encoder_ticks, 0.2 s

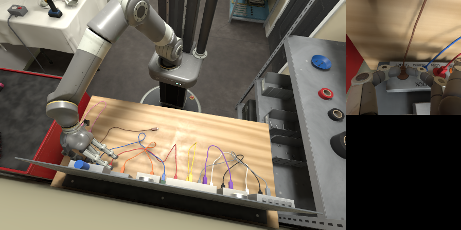R joints 16 29 -7 96 24 44 -157, 711 -167 911, 44 14 -88, -19 98 7, 11, tips 0 -19 157, 30 124 157, 0 16 161, -30 128 154. Torso joints 645. Base. Camera 760 216 1666, -45 -11 -89, -30 95 3
2233,2381,1971,3139,2316,2550,256,11,0,-19,157,30,124,157,0,16,161,-30,128,154,645,0,0,2048

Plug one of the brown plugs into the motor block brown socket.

2233,2380,1970,3140,2316,2549,257,20,0,-25,157,30,125,157,0,22,160,-30,127,155,645,0,0,2048
